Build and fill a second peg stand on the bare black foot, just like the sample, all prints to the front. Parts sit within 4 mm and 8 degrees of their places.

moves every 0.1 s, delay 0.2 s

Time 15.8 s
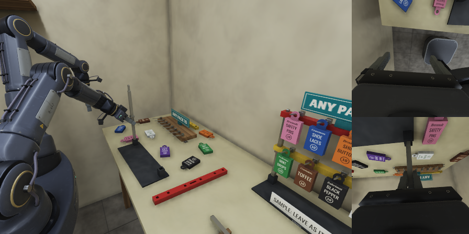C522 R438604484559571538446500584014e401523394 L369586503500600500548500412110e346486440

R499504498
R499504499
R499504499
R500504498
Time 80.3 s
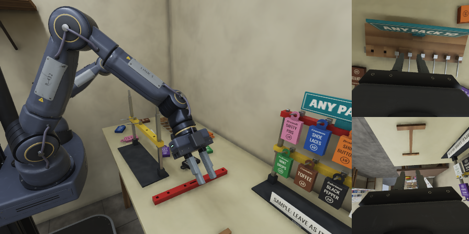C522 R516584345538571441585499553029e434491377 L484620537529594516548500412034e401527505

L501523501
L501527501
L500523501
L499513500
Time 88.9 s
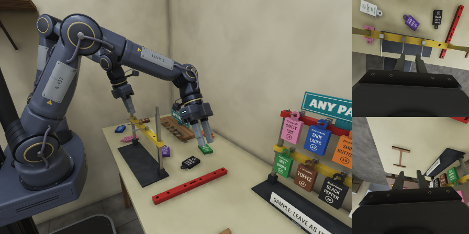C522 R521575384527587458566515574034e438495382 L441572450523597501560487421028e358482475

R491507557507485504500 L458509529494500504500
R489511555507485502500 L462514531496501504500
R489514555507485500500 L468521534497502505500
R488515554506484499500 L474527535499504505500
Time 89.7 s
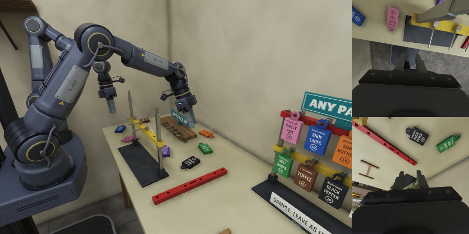C522 R514585433534593487525504597034e439499395 L413587478510599489558485420028e345483484

R488520553505483495500 L490535538505506504500
R490520551504483494500 L490532537506505503500
R489520551503483494500 L488523531505504502500
R490521551502483493500e503520525 L488515524504502502500
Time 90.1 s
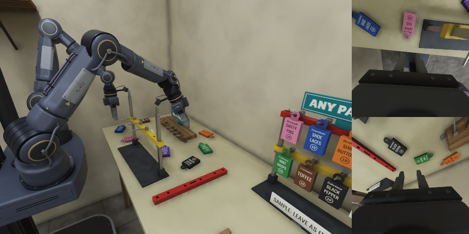C522 R509595460542590505496497600034e439504404 L409604497502600496550496414028e357486489

R490523551502483493500e502523527 L492508513502501501500
R492524549502484493500e501525529
R495526547501484493500e500529530
R496529544501485493500e501533529 L500499499501500500500
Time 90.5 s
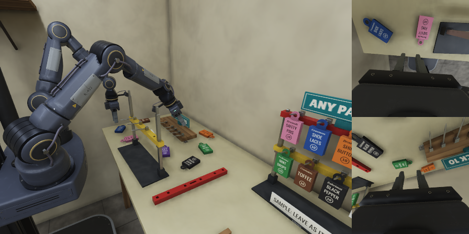C522 R506604480548586516474496596034e440514416 L405609504500600499548499412028e359488491

R499530533500487494500 L500499499
R501526520500490495500
R502514508501495497500
R500504501
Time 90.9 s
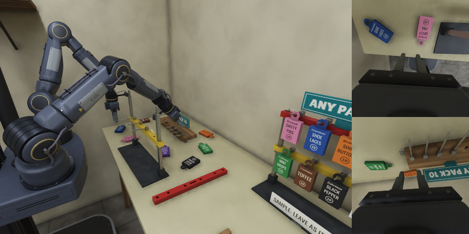C522 R505617497551582526454500589034e441526426 L406609504500600500548500412028e359488491

R500499498
hold
hold
hold
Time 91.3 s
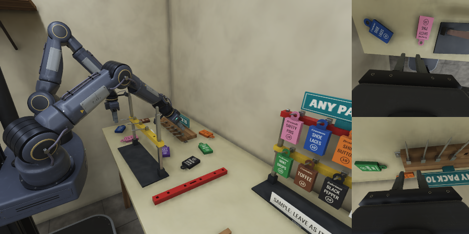C522 R505619498551581529452500588034e441527427 L406609504500600500548500412028e359488491

R501499498
R501499497 L500499498
hold
hold
hold
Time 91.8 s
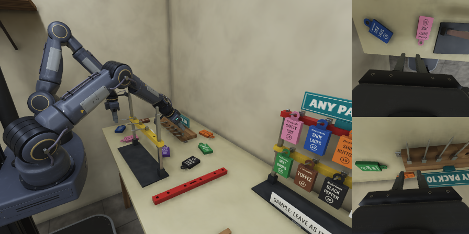C522 R506619498551581529452500588034e441527427 L406609504500600500548500412028e359488491

R501511500
R503522500500500499500
R503527500
R502522501
R501513500
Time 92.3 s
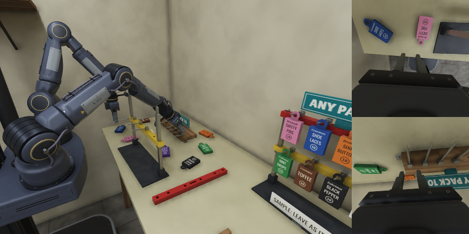C522 R507627498552581528452500588034e441532429 L406609504500600500548500412028e359488491

hold
R499500499
R499499499500500500466
hold
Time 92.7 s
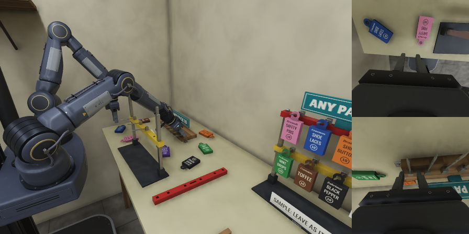C522 R507631498552581528452500588034e442535431 L406609504500600500548500412028e359488491

R500499499
hold
hold
hold
hold
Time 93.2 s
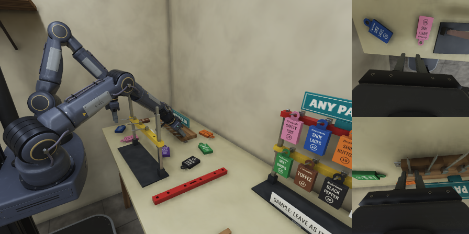C522 R507631499552581528452500588013e442535431 L406609504500600500548500412028e359488491

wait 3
R499486499
R499472498
R497461492498503501500
R494457485496505502500
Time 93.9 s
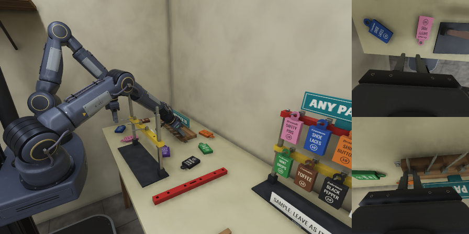C522 R507627499552580528452500588013e441531429 L406609504500600500548500412028e359488491

R489458477496505502500
R486460469496505502500
R482463464497504502500
R480466462497503502500
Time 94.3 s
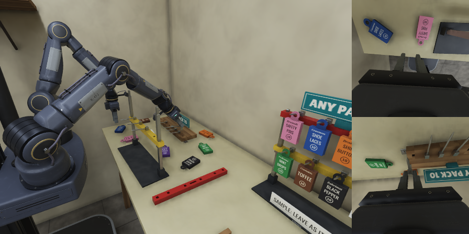C522 R504610491552583521457504590013e437516421 L406609504500600500548500412028e359488491

R479468462
R478470461e487467466
R476472460499500501500
R475474460
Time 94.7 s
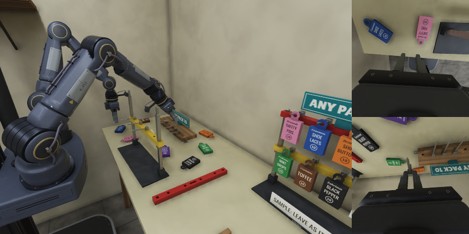C522 R493594473551584517460505592013e430499408 L406609504500600500548500412028e359488491

R475476460500499500500
R474477460501498500500
R474479460501497500500
R473480458501496500500
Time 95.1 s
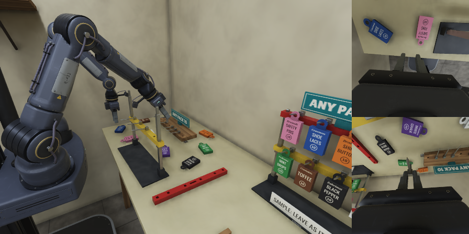C522 R482583457550585518459505591013e421488390 L406609503500600500548500412028e359488491

R474483457502496500500
R477487455502496499500
R488499455502496499500
R499510459503495499500
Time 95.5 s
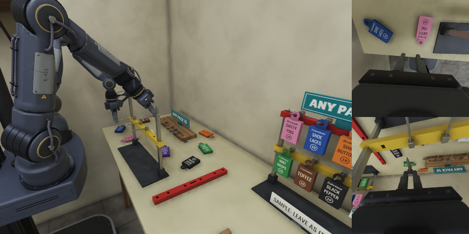C522 R472576441550584523454503589013e413482367 L406609503500600500548500412028e359488491

R507519471503495500500
R509521486502497500500
R506513495
R501504499500499499500
